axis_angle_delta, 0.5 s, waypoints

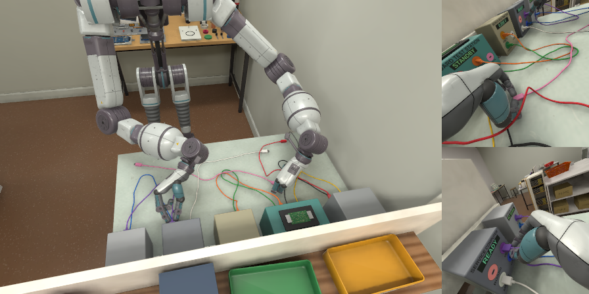R 764 -26 92, 82 -1 -57, -1 -100 0, 0, tips 21 44 153, 24 71 155, 9 54 93. L 665 427 -2, -10 -10 -99, -72 69 0, 1, tips 24 -42 133, 28 -70 135, 9 -55 79. Base. Camera 1180 28 943, -63 17 -76, 21 98 4

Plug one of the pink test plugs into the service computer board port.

right position: 0.1 0.0 0.0; thumb: 0.0 0.4 -0.1; index: 0.1 -0.6 -0.1; middle: 0.0 0.0 -0.7
left position: 0.0 0.0 -0.3; rotation: 0.32 0.93 -0.15 0.1; gripper: 0.0; thumb: 0.1 -0.6 -0.2; index: 0.1 0.6 -0.3; middle: 0.0 0.0 0.0
base: 0.0 0.0 0.0
